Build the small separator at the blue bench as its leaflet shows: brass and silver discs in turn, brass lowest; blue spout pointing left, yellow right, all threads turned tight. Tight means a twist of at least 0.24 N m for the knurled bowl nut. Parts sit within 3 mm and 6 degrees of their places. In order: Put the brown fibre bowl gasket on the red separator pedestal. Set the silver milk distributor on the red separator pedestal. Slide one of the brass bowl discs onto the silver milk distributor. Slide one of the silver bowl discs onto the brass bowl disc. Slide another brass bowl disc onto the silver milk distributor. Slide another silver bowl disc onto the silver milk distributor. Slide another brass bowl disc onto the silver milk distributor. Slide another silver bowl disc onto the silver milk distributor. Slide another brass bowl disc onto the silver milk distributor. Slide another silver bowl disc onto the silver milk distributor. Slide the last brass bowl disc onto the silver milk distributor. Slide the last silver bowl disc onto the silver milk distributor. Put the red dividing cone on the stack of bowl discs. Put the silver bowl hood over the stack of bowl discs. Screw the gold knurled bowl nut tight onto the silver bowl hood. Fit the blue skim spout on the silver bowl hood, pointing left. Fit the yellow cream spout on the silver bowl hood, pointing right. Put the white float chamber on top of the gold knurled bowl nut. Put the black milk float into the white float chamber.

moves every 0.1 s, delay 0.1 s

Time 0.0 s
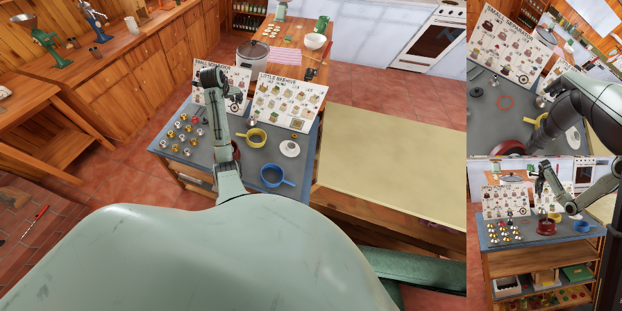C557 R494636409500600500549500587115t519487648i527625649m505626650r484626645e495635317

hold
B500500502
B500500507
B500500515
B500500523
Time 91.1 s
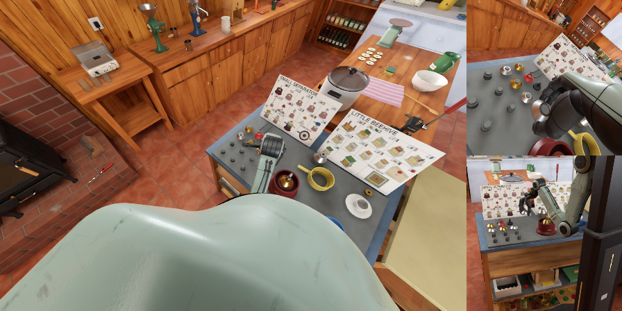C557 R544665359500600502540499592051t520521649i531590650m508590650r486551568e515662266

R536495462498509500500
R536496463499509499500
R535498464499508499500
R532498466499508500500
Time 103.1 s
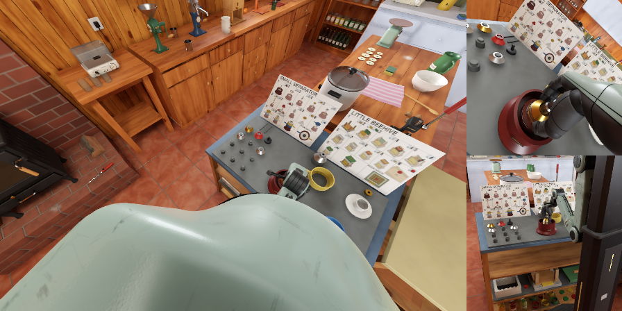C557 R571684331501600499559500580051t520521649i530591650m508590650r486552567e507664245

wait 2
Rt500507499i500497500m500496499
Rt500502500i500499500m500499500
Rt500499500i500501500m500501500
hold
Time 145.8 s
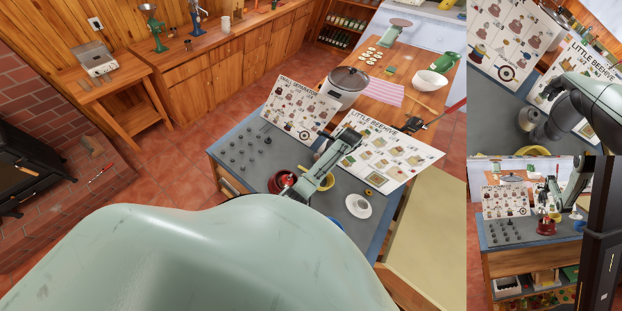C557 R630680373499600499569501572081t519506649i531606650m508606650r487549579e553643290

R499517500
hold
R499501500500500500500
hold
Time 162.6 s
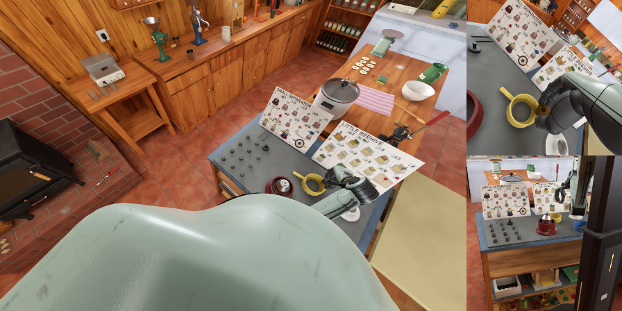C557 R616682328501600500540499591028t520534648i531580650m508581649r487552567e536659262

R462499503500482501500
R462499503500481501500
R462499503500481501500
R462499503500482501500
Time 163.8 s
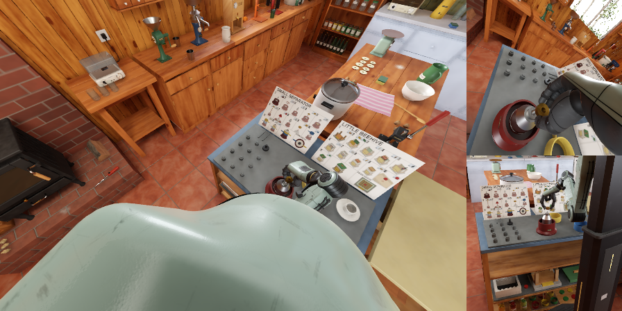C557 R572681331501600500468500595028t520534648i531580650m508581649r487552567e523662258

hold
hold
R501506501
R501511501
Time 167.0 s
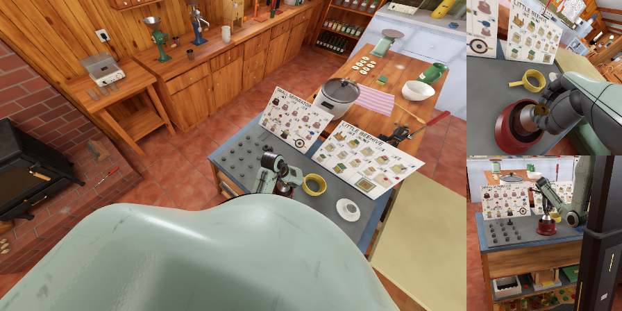C557 R571687331500600501600500496027t521534648i531580650m508580649r487552567e511663254

R501500499t499500500i499500500m500501500
R501500498t500499500i500501500
R501500496i500501500m500501500
R500500491t500499500i500501500m500501500
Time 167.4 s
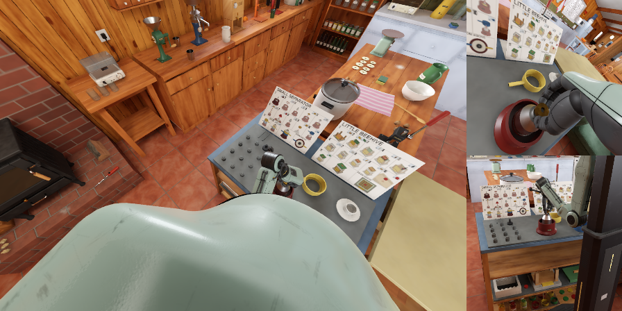C557 R571687331500600500600500496030t521532648i531581650m508581649r487552567e511663254

R500500487i500502500m500502500
R507500487500497500500t499495500i500505500m500506500r500499501
R514500495500495500500t499493500i500506500m500506500r500498505
R510501518500494500500t498494500r500497508
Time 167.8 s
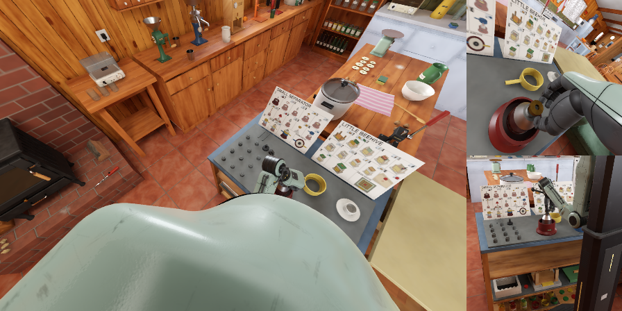C557 R573687326500600500600500499037t521529649i531585650m508585649r487552568e510664250

R500500539500493500500m500502501r500497508
R484500532500493499500t503501500m500501501r500499506
R473500508500494499500t504505500r500499504
R482500477500494500500t501501500r500500503
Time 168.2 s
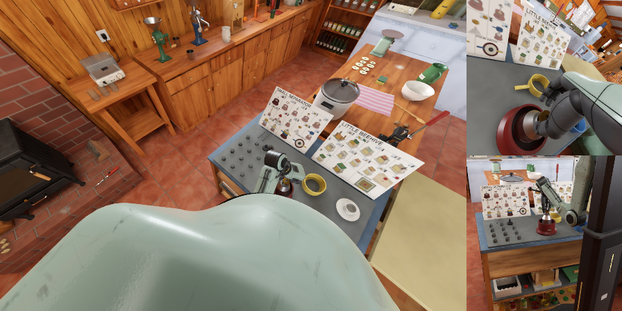C557 R571687336500600500600500507047t519523649i531589650m508588650r487548576e512663256

R500499458501493500500
R517500469501494501500m499493498
R526501495500494501500i499494499
R516501526499494500500m500500499
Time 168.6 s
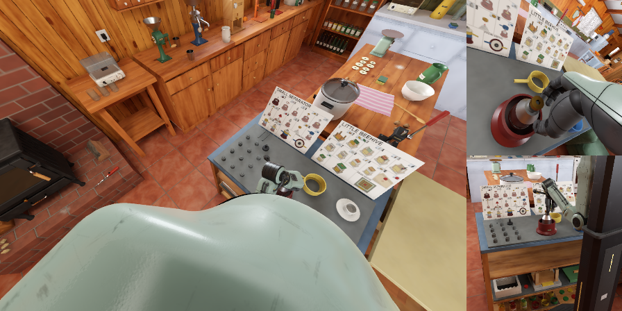C557 R571687326500600501598500518047t520524649i531590650m508589650r487548579e507664245

R497501542499494499500i500499500m500501500
R478500527500493499500
R472499500501494500500t503506500
R487499472501494500500t501502500
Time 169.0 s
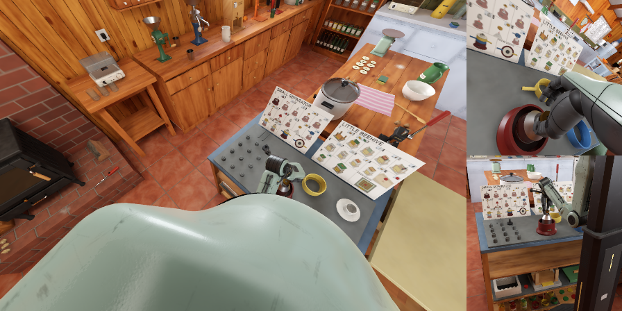C557 R568688336500600499596500529046t519523649i531588650m508589649r487548579e509664248

R508499459501493500500
R522501475500494501500m499493499
R526501501500494500500t500499500
R511501528500494500500m500499500
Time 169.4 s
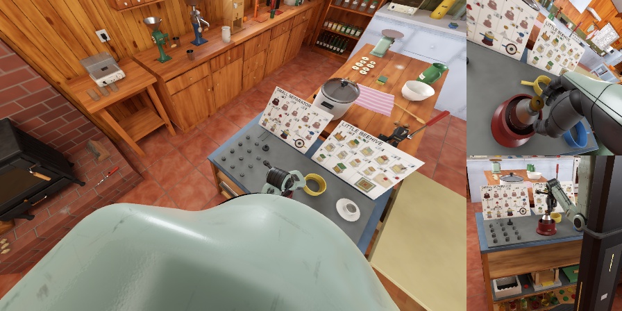C557 R573688327500600501593500538045t520524649i531589650m508589650r487548579e506664244

R489501539499494500500
R474499521500494499500m500501500
R472499495501494499500t503506500
R491500472501494500500t501502500
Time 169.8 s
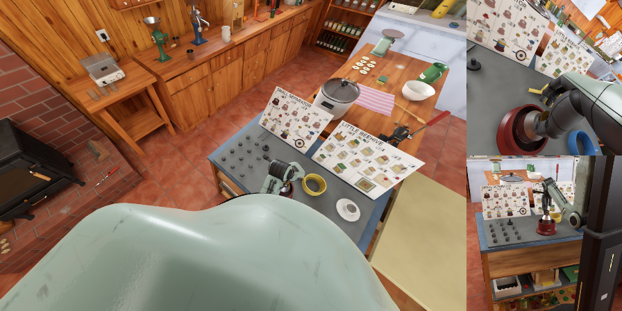C557 R568688335501600500588500547047t519522649i531588650m508589650r487548579e507664243

R513500462500494501500t500501500
R526501477500494501500m499493499
R528502501500494500500
R510500525499494500500
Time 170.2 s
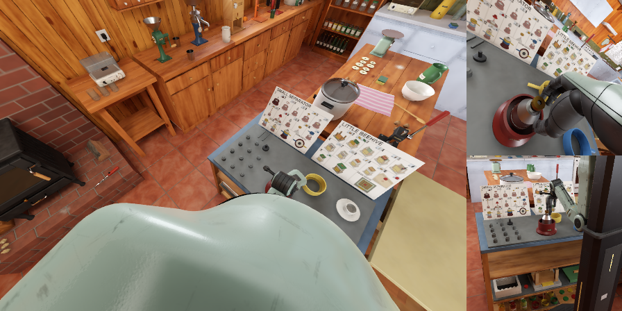C557 R574688327500600501583500555046t520524649i531589650m508589650r487548579e505663243

R484500537499494500500
R471500521500494499500
R471499494501494499500
R490499475501494500500
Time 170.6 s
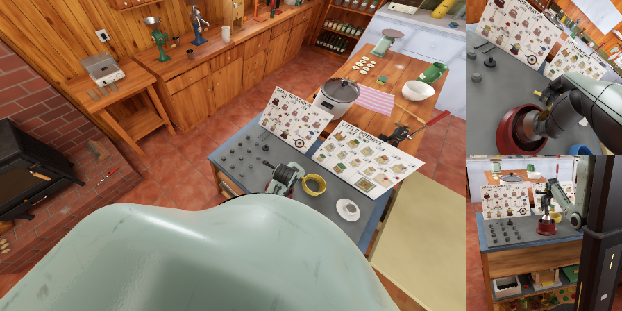C557 R569688336500600500578500562047t519522649i531588650m508589650r487548579e507664245

R514500468501494501500
R527502475500495501500
R529502496499495501500m499492499
R517500518499495500500i498493500m500498500
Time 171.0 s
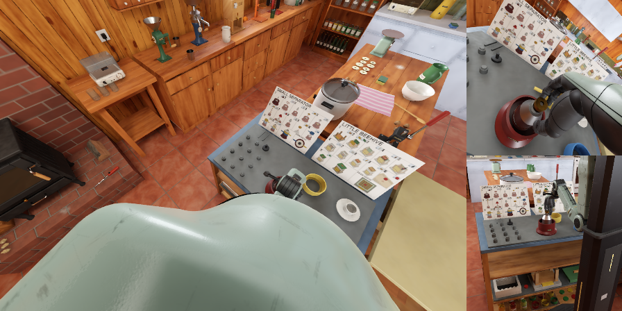C557 R573688326500600501571500570047t519523649i531591650m508589650r487548579e504663242

R490499532499494499500i499499500m500501500
R470500526500494499500m500501500
R469500501501494500500i500501500m500501500
R483500479500494500500t502503500
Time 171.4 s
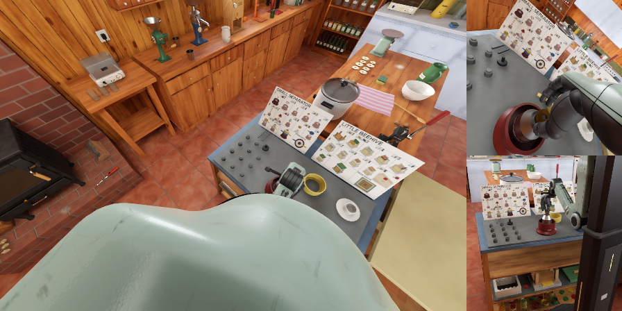C557 R568688336501600500564500577047t519522649i530588650m508589650r487548579e505663242

R509500471501494500500
R529501473500494501500
R532501492499495501500m499491498
R523501515499495500500i499492499
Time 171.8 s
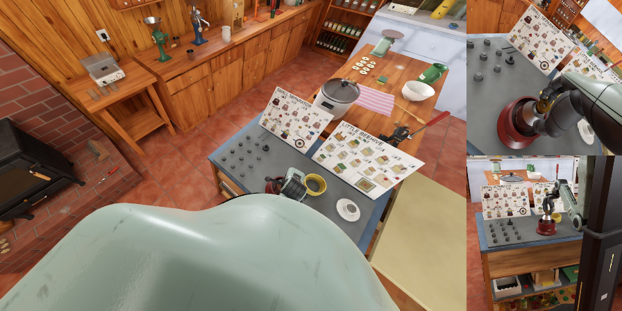C557 R573688326500600501556499583049t520524649i531594651m508590650r487548579e505663243

R496500527500494500500m500499500
R469500526500494500500i500499500m500501500
R465499505500494500500
R477499482501494500500
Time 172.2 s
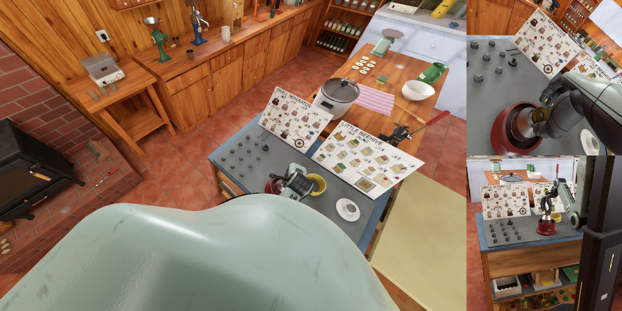C557 R570689335500600500549500587049t517519649i531588650m508588650r487548579e507664246

R505500473501494500500
R531500476500494500500
R536502492499494501500m499492499
R526502514499495500500m500493499
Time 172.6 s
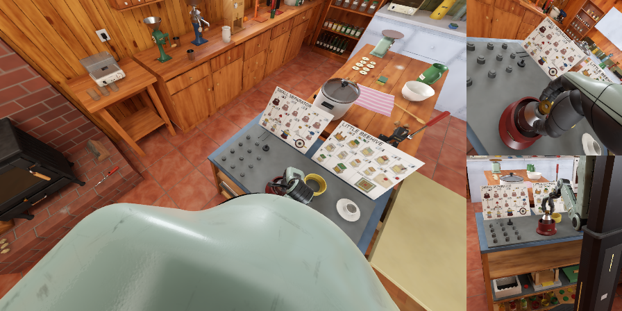C557 R573688327500600501539499592050t520524649i532595651m508591650r487548579e507664245

R500500525500494500500i499495499m500498500
R470499523500494500500i500499500
R463499505500494499500m500501500
R474499482501494499500i500501500
